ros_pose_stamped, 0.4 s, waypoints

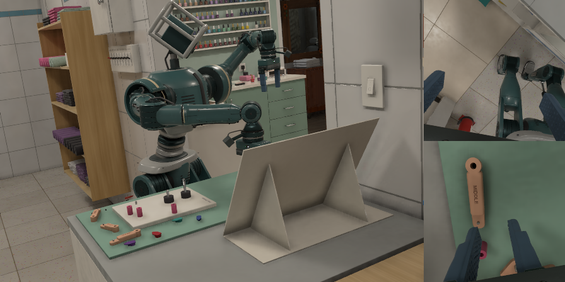R 554 -300 79, -1 -2 -100, -96 26 1, 32. L 307 281 278, 0 0 -100, 0 -100 0, 110. Base. Camera 1290 -1471 529, -59 78 -22, 81 58 -11
right_pose: {position: {x: 0.5543, y: -0.3003, z: 0.0785}, orientation: {x: 0.607, y: -0.795, z: 0.005, w: 0.012}}
right_gripper: {position: 0.0318}
left_pose: {position: {x: 0.3073, y: 0.2808, z: 0.2784}, orientation: {x: -1.000, y: 0.000, z: 0.000, w: 0.000}}
left_gripper: {position: 0.1100}
base: {forward: 0.0000, left: 0.0000, turn_left: 0.000}

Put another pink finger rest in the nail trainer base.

right_pose: {position: {x: 0.5975, y: -0.2592, z: 0.0625}, orientation: {x: 0.608, y: -0.794, z: 0.002, w: 0.002}}
left_pose: {position: {x: 0.3071, y: 0.2808, z: 0.2780}, orientation: {x: -1.000, y: 0.000, z: 0.000, w: 0.000}}
base: {forward: 0.0001, left: 0.0003, turn_left: 0.000}
